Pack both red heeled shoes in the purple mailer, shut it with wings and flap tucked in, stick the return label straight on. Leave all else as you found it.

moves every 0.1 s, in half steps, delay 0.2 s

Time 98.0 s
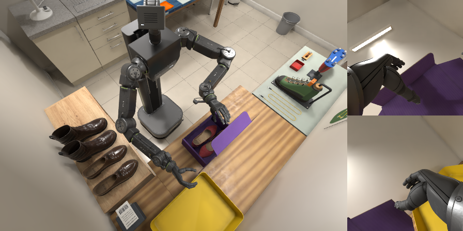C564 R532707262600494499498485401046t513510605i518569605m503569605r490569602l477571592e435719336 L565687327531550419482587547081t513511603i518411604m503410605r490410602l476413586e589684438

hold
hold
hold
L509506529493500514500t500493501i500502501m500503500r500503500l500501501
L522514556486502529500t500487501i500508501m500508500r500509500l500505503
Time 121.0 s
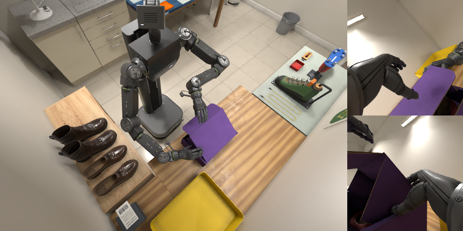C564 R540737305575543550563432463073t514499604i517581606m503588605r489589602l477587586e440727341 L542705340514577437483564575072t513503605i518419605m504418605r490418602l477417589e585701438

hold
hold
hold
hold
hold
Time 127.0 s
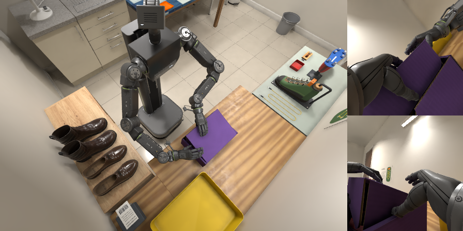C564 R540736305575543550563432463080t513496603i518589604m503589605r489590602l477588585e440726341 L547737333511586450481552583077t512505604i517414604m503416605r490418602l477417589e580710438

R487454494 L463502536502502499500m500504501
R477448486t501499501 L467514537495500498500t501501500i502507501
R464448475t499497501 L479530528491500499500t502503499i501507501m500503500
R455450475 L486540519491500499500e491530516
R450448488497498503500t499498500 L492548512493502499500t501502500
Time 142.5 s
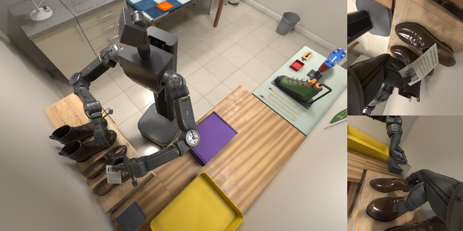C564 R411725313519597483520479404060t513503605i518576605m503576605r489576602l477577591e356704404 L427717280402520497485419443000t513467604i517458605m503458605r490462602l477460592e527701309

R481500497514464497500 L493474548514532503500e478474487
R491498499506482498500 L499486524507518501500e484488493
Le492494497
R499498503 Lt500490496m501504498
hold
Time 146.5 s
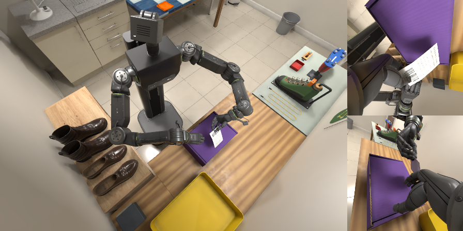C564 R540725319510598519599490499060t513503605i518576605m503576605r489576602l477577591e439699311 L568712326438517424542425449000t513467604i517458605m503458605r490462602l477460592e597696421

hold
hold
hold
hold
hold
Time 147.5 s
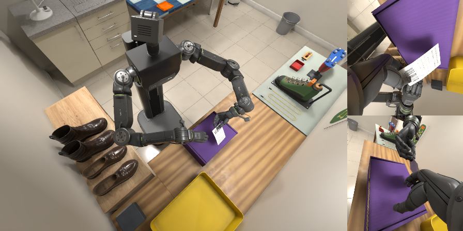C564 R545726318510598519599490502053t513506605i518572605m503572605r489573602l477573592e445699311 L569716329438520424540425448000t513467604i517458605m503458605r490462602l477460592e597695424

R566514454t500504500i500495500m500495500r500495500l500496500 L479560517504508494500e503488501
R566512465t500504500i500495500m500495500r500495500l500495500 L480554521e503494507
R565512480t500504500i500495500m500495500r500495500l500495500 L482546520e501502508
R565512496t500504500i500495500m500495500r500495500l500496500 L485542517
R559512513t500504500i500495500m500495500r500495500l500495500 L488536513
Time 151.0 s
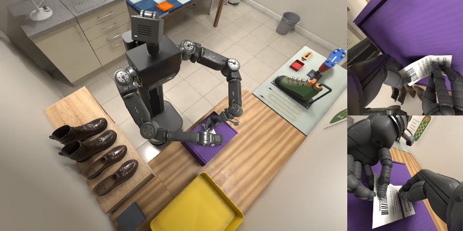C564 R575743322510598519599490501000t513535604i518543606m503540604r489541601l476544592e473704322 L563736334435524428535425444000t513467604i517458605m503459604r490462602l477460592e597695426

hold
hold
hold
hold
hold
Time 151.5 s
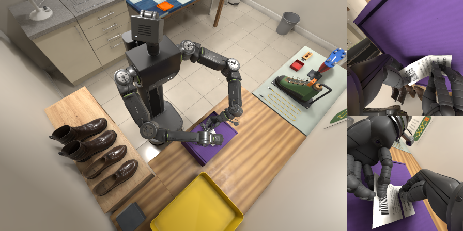C564 R575743322510598519599490501000t513535604i518543606m503540604r489541601l476544592e473704322 L563736334435524428535425444000t513467604i517458605m503459604r490462602l477460592e597695426

Lm501504499
hold
hold
hold
hold
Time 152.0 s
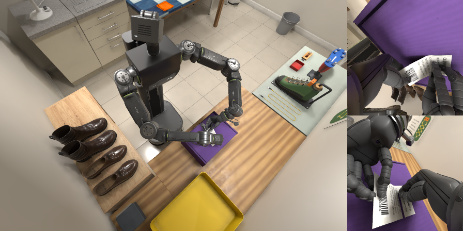C564 R575743322510598519599490501000t513535604i518543606m503540604r489541601l476544592e473704322 L563736334435524428535425444000t513467604i517458605m503459605r490462602l477460592e597695426

hold
hold
hold
hold
hold
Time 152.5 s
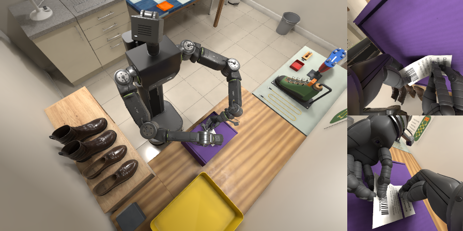C564 R575743322510598519599490501000t513535604i518543606m503540604r489541601l476544592e473704322 L563736334435524428535425444000t513467604i517458605m503459605r490462602l477460592e597695426

hold
hold
hold
hold
hold
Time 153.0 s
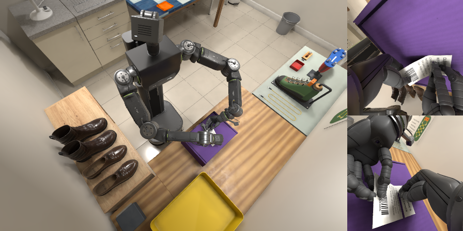C564 R575743322510598519599490501000t513535604i518543606m503540604r489541601l476544592e473704322 L563736334435524428535425444000t513467604i517458605m503459605r490462602l477460592e597695426

hold
hold
hold
hold
hold
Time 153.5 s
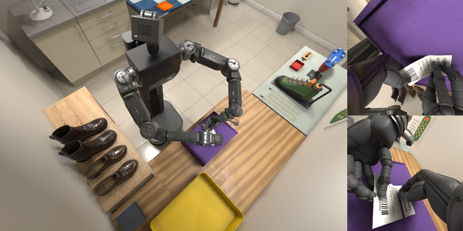C564 R575743322510598519599490501000t513535604i518543606m503540604r489541601l476544592e473704322 L563736334435524428535425444000t513467604i517458605m503459605r490462602l477460592e597695426

hold
hold
hold
Lt499491497m501504497
hold
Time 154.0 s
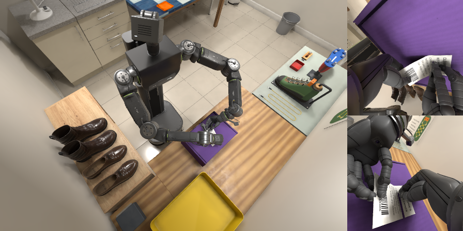C564 R575743322510598519599490501000t513535604i518543606m503540604r489541601l476544592e473704322 L563736334435524428535425444000t513467604i517458605m503459605r490462602l477460592e597695426

hold
hold
hold
Lt500493498i500505498m500504498
Lt500497499i500502499m500501499
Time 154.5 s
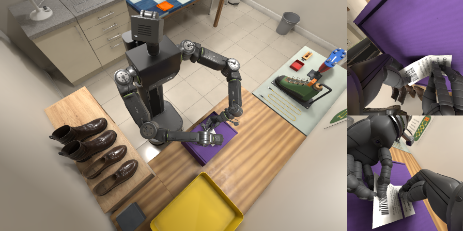C564 R575743322510598519599490501000t513535604i518543606m503540604r489541601l476544592e473704322 L563736334435524428535425444000t513467604i517458605m504458604r490462602l477460592e597695426

Lt500501500i500499500m500499500
Lt500501500r500498500l500498500
Lt500502500i500498500m500498500r500497500l500497500
Lt500503500i500497500m500498500r500496500l500497500
Lt500505500i500493500m500494500r500493500l500495500
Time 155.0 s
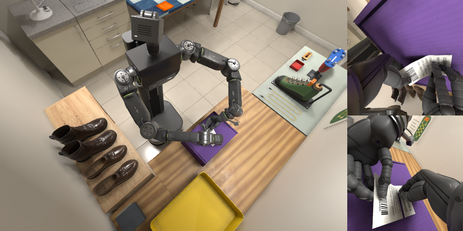C564 R575743322510598519599490501000t513535604i518543606m503540604r489541601l476544592e473704322 L563736334435524428535425444000t513469604i518457605m504457605r490461602l477459592e597695426

Lt500508500i500486500m500489500r500487501l500488500
Lt500506500i500486499m500492500r500489500l499488500
Lm499492500l500492500
Li500499500m499495500r500495500l500494500
Lm499496500
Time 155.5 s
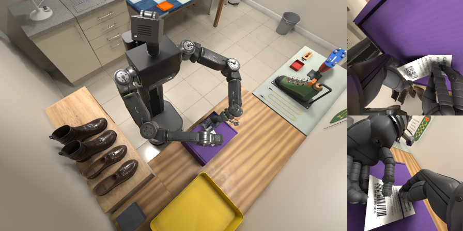C564 R575743322510598519599490501000t513535604i518543606m503540604r489541601l476544592e473704322 L563736334435524428535425444020t513476604i518442604m504446605r490448602l477446592e597695426

Li500503501
L491496510
L483494517m500502500
L479490528
L480486536499500498500
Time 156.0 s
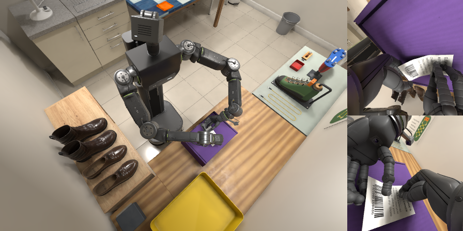C564 R574743322510598519599490501000t513535604i518543606m503540604r489541601l476544592e473704322 L562736335435524428535425444021t513477604i518444605m503442605r490445602l477443592e598695427

L502472542496500495500
L531462546491500493500
L564462541488500492500
L586472532490500491500
L598480525490500491500
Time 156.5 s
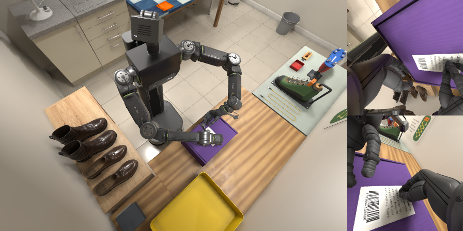C564 R574743322510598519599489501000t513535604i518543606m503540604r489542601l476544592e473704322 L565730344436523427532421447020t513477604i518444605m503444605r490445602l477443592e600691438

L599486521490500491500
L572490514
L537494507
hold
hold
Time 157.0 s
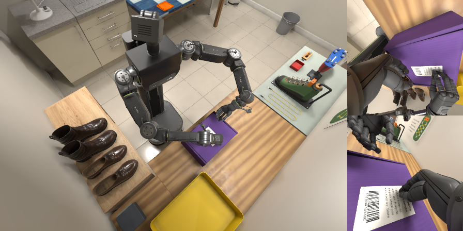C564 R575743322510598519599490501000t513535604i518543606m503540604r489541601l476544592e473704322 L583727348437522425528417452020t513477604i518444605m503444605r490445602l477443592e600690442

hold
hold
hold
hold
hold
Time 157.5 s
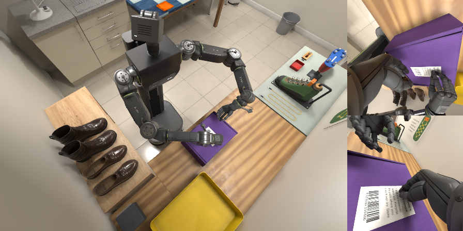C564 R575743322510598519599490501000t513535604i518543606m503540604r489541601l476544592e473704322 L583727348437522425528417452020t513477604i518444605m503444605r490445602l477443592e600689442

hold
hold
hold
hold
hold
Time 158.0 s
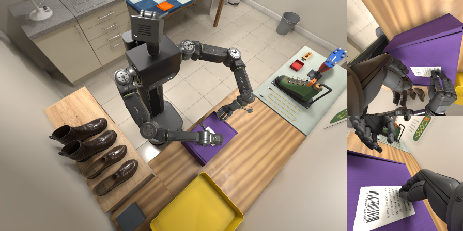C564 R575743322510598519599490501000t513535604i518543606m503540604r489541601l476544592e473704322 L583727348437522425528417452020t513477604i518444605m503444605r490445602l477443592e600689442

hold
hold
hold
hold
hold
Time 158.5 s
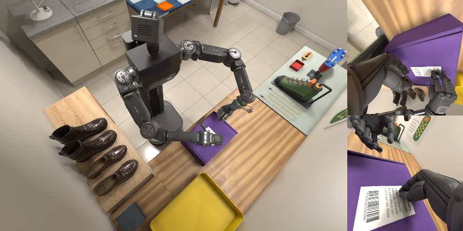C564 R575743322510598519599490501000t513535604i518543606m503540604r489541601l476544592e473704322 L583727348437522425528417452020t513477604i518444605m503444605r490445602l477443592e600689442

hold
hold
hold
hold
hold
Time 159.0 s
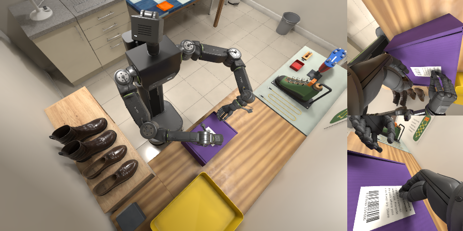C564 R575743322510598519599490501000t513535604i518543606m503540604r489541601l476544592e473704322 L583727348437522425528417452020t513477604i518444605m503444605r490445602l477443592e600690442

hold
hold
hold
hold
hold
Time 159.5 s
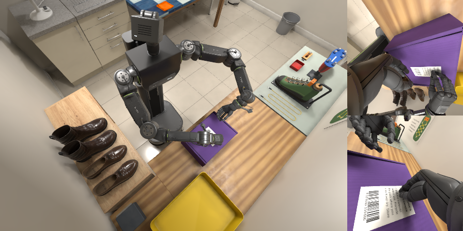C564 R575743322510598519599490501000t513535604i518543606m503540604r489541601l476544592e473704322 L583727348437522425528417452020t513477604i518444605m503444605r490445602l477443592e600690442

hold
hold
hold
hold
hold
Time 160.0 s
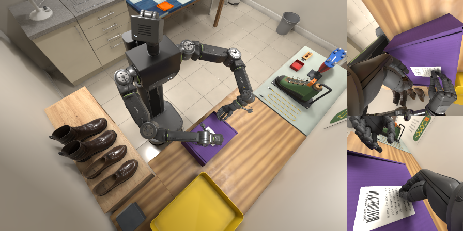C564 R575743322510598519599490501000t513535604i518543606m503540604r489541601l476544592e473704322 L583727348437522425528417452020t513477604i518444605m503444605r490445602l477443592e600690442

hold
hold
R491504506
R478504522
R464506538
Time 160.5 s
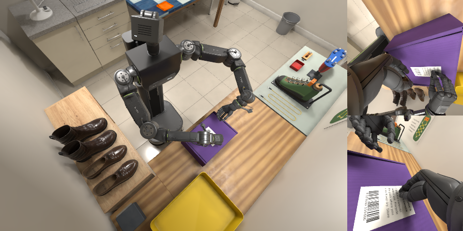C564 R574743322510598519599490501000t513535604i518543606m503540604r489542602l476544592e473704322 L583727348437522425528417452020t513477604i518444605m503444605r490445602l477443592e600690442

R454506551 L496498501
R449504557
R450504559
R457504558
R475504557
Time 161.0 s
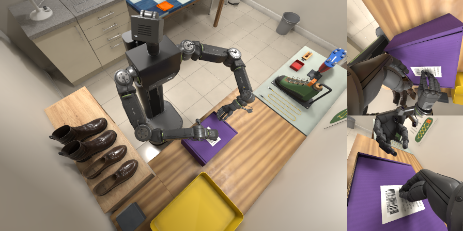C564 R566743331510598518599489501000t513535604i518543606m503541605r489542602l476544592e464708319 L583727348437522425528417452020t513477604i518444605m503444605r490445602l477443592e600689442

R497502551
R521502526
R540502497
R546500471
R546500454
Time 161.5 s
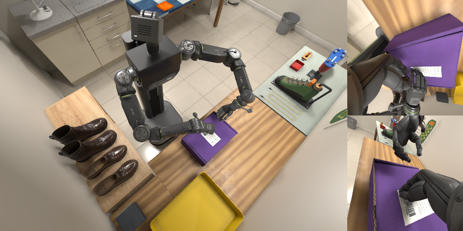C564 R566743339510598519599490501000t513535604i518543606m503540604r490540601l476544592e465709321 L583727348437522425528417452020t513477604i518444605m503444605r490445602l477443592e600689442

R543500446
R539502441
R527502439
R510502440t500507498i499495498
R485504446t501511496i499493497m501500500
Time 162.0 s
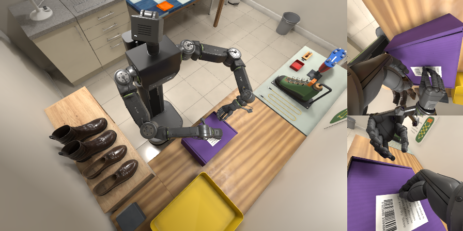C564 R576743328510598519599490501000t513535604i518543606m503539604r490540601l476544592e474706324 L583727348437522425528417452020t513477604i518444605m503444605r490445602l477443592e600689442

R461504451t501512495i499493497m500499500
R444504467t501512495
R439504488
R442506517
R447506539
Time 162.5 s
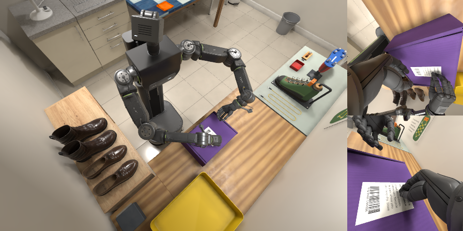C564 R569743320510598519599489501000t512537604i518543606m503540604r489542602l476544592e468706321 L583727348437522425528417452020t513477604i518444605m503444605r490445602l477443592e600690442

R450504552
R450504559
R450504559t501506498i499495498m501499500
R455504555t501503499i499496499m501500500
R468502539t501502499i499497499
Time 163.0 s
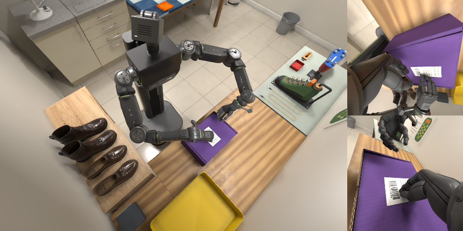C564 R559743329510598518599489501000t512537604i518543606m503540604r489542602l476544592e457710318 L583727348437522425528417452020t513477604i518444605m503444605r490445602l477443592e600690442

Rt500503499
hold
Ri500498499
hold
Rt500504498
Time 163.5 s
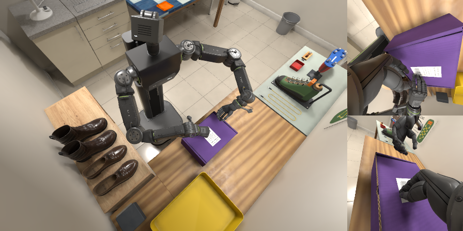C564 R555743334510598519599490501000t512535604i518541605m504541605r489542602l476544592e454711318 L583727348437522425528417452020t513477604i518444605m503444605r490445602l477443592e600689442

Ri500499500
hold
R496494501t500503499i500501500m500501500r500501500l500501500 Lt500504500i500496500m500496500r500495500l500495500
R496468500t500494500i501510502m499508501r500505501l499507501 Lt500510500i500490500m500490500r500490500l500490500
R491444493t500482501i502520502m499520502r499517502l499516501 Lt500512500i500489500m500489500r500488500l500488500
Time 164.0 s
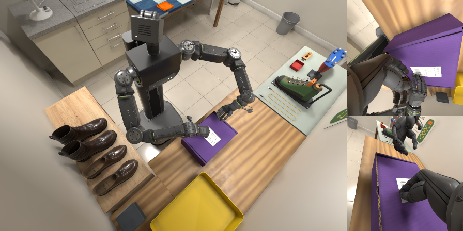C564 R555743334510598519599490501000t512535604i518542605m504541605r489542602l476544592e454711318 L583727348437522425528417452022t513478604i518443605m503443605r490444602l477442592e600689442

R473430474t500476500i502524501m500521501r499525500l499522500 Li500492500m500492500
R452432455i500521499r501520499l500516500
R432440437m500511499l500510499
R421448426l502506499
R417452421i499502499
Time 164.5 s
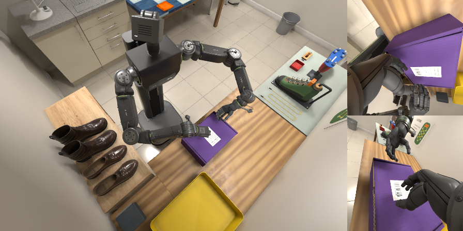C564 R549731327510598519599490501041t512511604i519566606m504564606r490567602l475566593e448705314 L583727348437522425528417452044t513489604i518432606m503432605r490432602l477430592e600689442

R416454419t501500501r500501500
R416454419
R424460427
R448472452
hold
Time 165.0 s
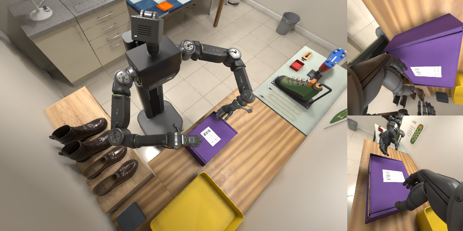C564 R531721310510598519599489501045t513510605i518568605m503568605r490568602l477570592e433700311 L583727348437522425528417452045t513489604i518432606m503432605r490432602l477430592e600689442

hold
hold
hold
hold
hold
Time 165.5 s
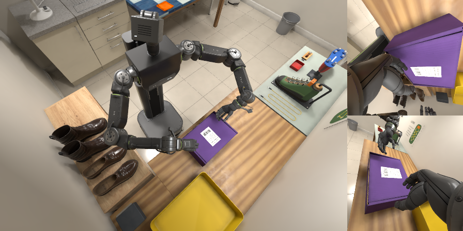C564 R528719307510598519599490501045t513510605i518568605m503568605r490568602l477570592e431699311 L583727348437522425528417452045t513489604i518432606m503432605r490432602l477430592e600689442

hold
R499500503 L499500503
hold
hold
hold
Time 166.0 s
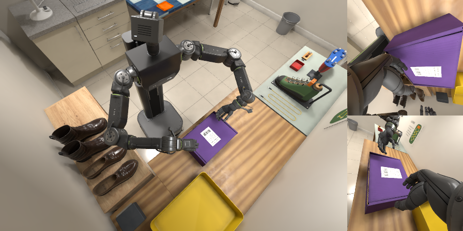C564 R528719307510598519599490501045t513510605i518568605m503568605r490568602l477570592e431699311 L583727348437522425528417452045t513489604i518432606m503432605r490432602l477430592e600690442

hold
hold
hold
hold
hold
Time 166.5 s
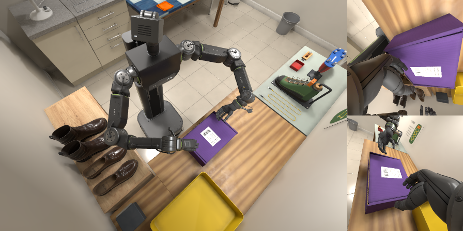C564 R528719307510598519599490501045t513510605i518568605m503568605r490568602l477570592e431699311 L583727348437522425528417452045t513489604i518432606m503432605r490432602l477430592e600690443

hold
hold
hold
hold
hold
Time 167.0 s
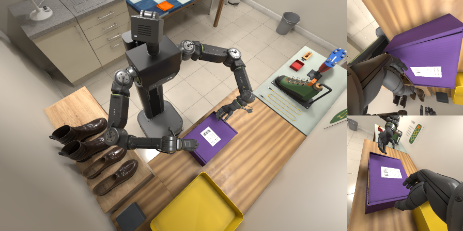C564 R528719307510598519599490501045t513510605i518568605m503568605r490568602l477570592e431699311 L583727348437522425528417452045t513489604i518432606m503432605r490432602l477430592e600690443

hold
hold
hold
hold
hold
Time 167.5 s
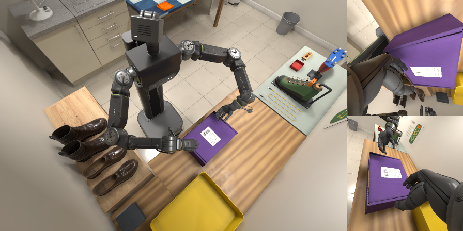C564 R528719307510598519599490501045t513510605i518568605m503568605r490568602l477570592e431699311 L583727348437522425528417452045t513489604i518432606m503432605r490432602l477430592e600690443

done
